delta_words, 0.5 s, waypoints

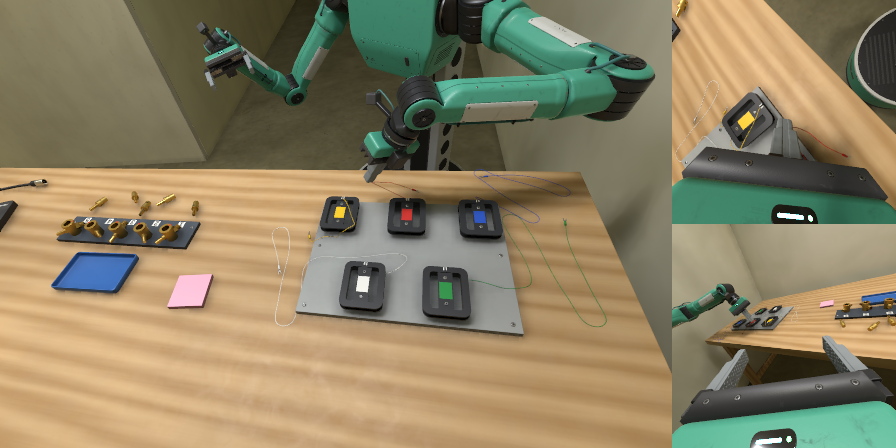R -360 401 980, 36 16 -92, -93 14 -34, 110. L 12 502 595, -46 88 15, 81 34 48, 0. Camera 586, -10 74 67, 99 13 0

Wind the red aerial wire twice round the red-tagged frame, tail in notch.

R left 1 down 1 tipaway 0 L left 10 up 2 near 28 ccw 20 tipleft 1 open 1
